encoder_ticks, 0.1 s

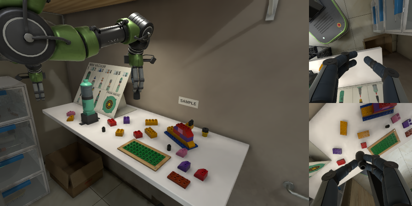R joints 25 -17 122 31 -86 122, 370 -299 215, -4 -4 -100, -81 -59 6, 10, tips 0 -13 143, 12 15 146, -12 14 146. L joints 0 -16 102 -34 -63 -120, 399 276 102, 0 0 -100, 63 77 0, 15, tips 0 17 146, 12 -16 147, -12 -16 147. Torso joints 756. Base. Camera -256 -548 380, 91 24 -32, 27 -96 3
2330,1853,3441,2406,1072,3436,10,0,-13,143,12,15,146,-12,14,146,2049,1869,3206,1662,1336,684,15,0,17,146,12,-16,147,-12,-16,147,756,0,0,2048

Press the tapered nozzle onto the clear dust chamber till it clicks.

2182,1849,3477,2375,1083,3531,0,0,12,130,12,-8,135,-12,-9,135,2050,1869,3206,1663,1336,684,16,0,17,146,12,-15,147,-12,-17,147,756,0,0,2048
